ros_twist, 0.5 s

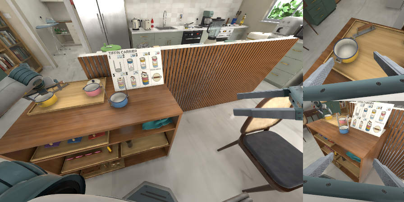R 465 -238 253, 31 78 -54, 88 -46 -16, 128. L 464 773 111, 32 62 -71, 89 -47 0, 128. Base. Camera 133 20 517, 70 16 -69, 23 -97 0

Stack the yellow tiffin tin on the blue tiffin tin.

right_twist: {linear: {x: 0.000, y: 0.001, z: 0.000}, angular: {x: 0.00, y: 0.00, z: 0.00}}
right_gripper: {position: 0.128}
left_twist: {linear: {x: -0.006, y: 0.036, z: -0.021}, angular: {x: -0.01, y: 0.01, z: 0.12}}
left_gripper: {position: 0.128}
cmd_vel: {linear: {x: 0.000, y: 0.000}, angular: {z: 0.000}}
